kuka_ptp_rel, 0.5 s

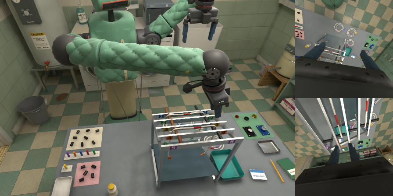R joints 113 -4 -99 61 121 -76 -22, 831 332 1196, 3 30 -95, -100 8 0, 29. L joints 0 132 26 117 137 -89 37, 530 363 1341, 0 0 -100, 0 100 0, 110. Torso joints 610. Camera 1219 0 1663, -73 15 -67, 20 98 0

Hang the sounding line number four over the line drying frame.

R: PTP_REL {A1 5.33, A2 5.74, A3 2.41, A4 10.01, A5 2.04, A6 -1.30, A7 5.40}
R: GRIP(60.3)
L: PTP_REL {A1 -0.08, A2 -0.03, A3 -0.02, A4 -0.10, A5 -0.03, A6 -0.02, A7 -0.09}
